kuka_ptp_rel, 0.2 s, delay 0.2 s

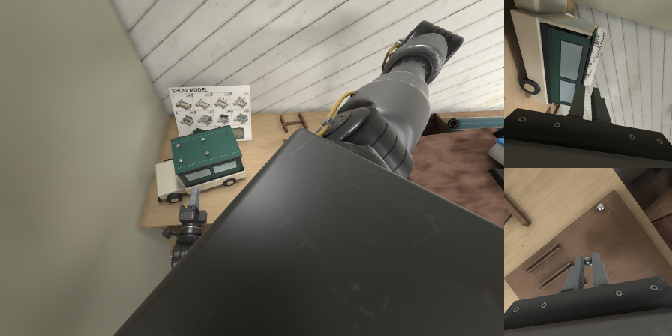R joints 31 96 -112 81 -2 -6 -21, 118 -816 109, 11 -35 -93, -95 -30 0, 15. L joints 12 11 -74 102 25 -15 -78, 413 -136 217, 67 -74 -7, 6 -3 100, 13. Torso joints 926. Base. Head -52 57. Camera 92 -55 788, 33 -42 -84, -79 -62 0

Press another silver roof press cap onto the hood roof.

R: PTP_REL {A1 1.06, A2 0.68, A3 6.26, A4 6.81, A5 -7.16, A6 -5.88, A7 -0.04}
R: GRIP(0.2)
L: PTP_REL {A1 -0.02, A2 -0.05, A3 -0.03, A4 0.08, A5 0.05, A6 -0.09, A7 -0.12}
